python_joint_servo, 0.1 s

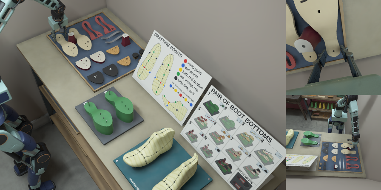R joints -9 48 15 94 10 34 -79, 535 263 34, 0 30 -95, -100 0 0, 53. Torso joints 412. Base. Camera 8 -1260 1323, 39 50 -77, 79 -61 1
arm.servo_j([-0.150, 0.835, 0.265, 1.635, 0.173, 0.596, -1.386])
arm.gripper.move(0.053)
torso.move(0.412)
base.move(0.000, 0.000, 0.000)

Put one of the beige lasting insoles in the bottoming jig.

arm.servo_j([-0.148, 0.808, 0.267, 1.641, 0.173, 0.615, -1.379])
arm.gripper.move(0.040)
